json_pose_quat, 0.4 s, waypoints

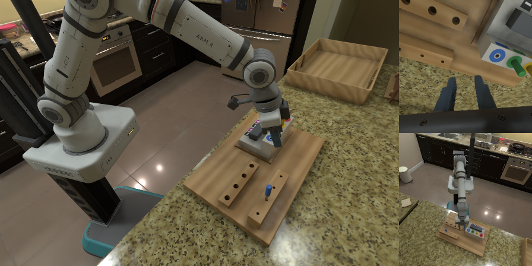R 729 60 167, 34 3 -94, -8 100 0, 28. Camera 665 -398 601, -25 68 -69, 96 29 -7
{"arm": {"position": [0.729, 0.060, 0.167], "rotation": [0.174, -0.041, 0.984, 0.007], "gripper": 0.028}}

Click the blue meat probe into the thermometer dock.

{"arm": {"position": [0.721, -0.081, 0.157], "rotation": [0.168, 0.055, 0.984, -0.011]}}
